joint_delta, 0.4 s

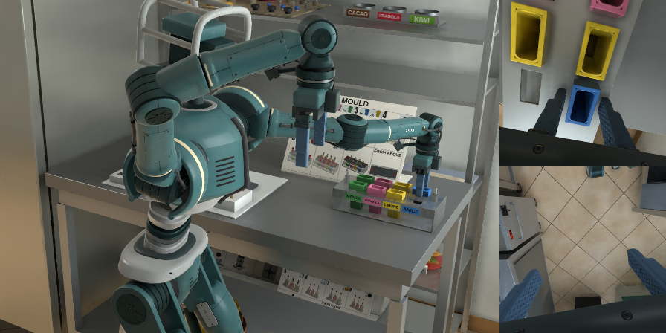R joints -16 141 43 82 -41 108 -152, 387 -294 492, 0 0 -100, 0 100 0, 110. L joints 83 18 90 37 96 86 115, 525 574 88, 0 -1 -100, 17 99 -1, 42. Torso joints 422. Base. Camera 680 -1478 930, -30 88 -36, 94 33 2

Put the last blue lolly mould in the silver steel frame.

R500499500500500500500500 L509496496507496507498500 B500500500
